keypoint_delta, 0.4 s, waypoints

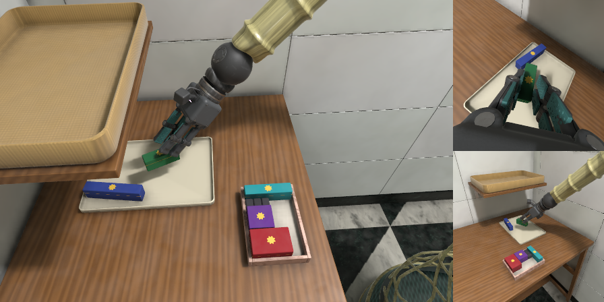R -140 498 471, -64 70 -32, -45 -1 89, 26. Camera 615, -1 75 67, 100 1 0

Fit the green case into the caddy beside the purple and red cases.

R572500486562501458542501422
